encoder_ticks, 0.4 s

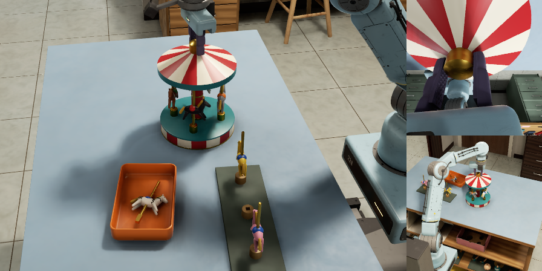R joints -16 33 -49 71 -8 104 105, 593 -109 1047, 0 0 -100, 22 -98 0, 32. Torso joints 389. Camera 748 939 1622, -13 -77 -62, -99 17 0
1867,2427,1490,2855,1955,3236,3243,32,389

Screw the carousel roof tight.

1812,2449,1381,2876,2002,3257,3470,24,389
